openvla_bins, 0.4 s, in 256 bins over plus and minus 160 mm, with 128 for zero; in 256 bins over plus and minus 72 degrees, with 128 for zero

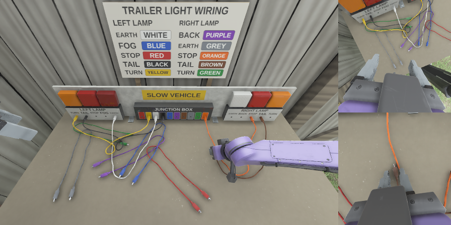R 202 168 645, -9 24 97, 98 -13 12, 27. L -401 39 401, 20 41 89, 84 40 -38, 80. Base. Head 0 46. Camera 620, 0 -69 -72

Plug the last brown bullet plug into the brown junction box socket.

128 132 134 128 128 129 0 128 128 128 128 128 128 216 128 128 128 128 128
